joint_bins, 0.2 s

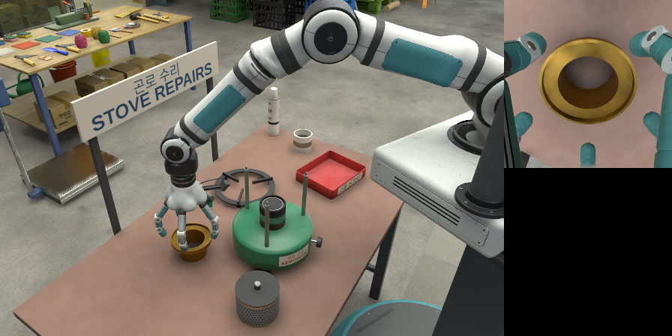R joints -53 65 70 0 45 -55, 456 521 746, 0 0 -100, -31 95 0, 121, tips 0 -69 147, 65 -21 146, 41 55 147, -40 55 147, -65 -21 147. Torso joints 678. Base. Camera -316 791 1476, 71 -42 -56, -52 -85 -2

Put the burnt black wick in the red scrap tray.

128 109 140 128 134 118 197 128 128 128 128 128 128 128 128 128 128 128 128 128 128 128 128 128 128 128
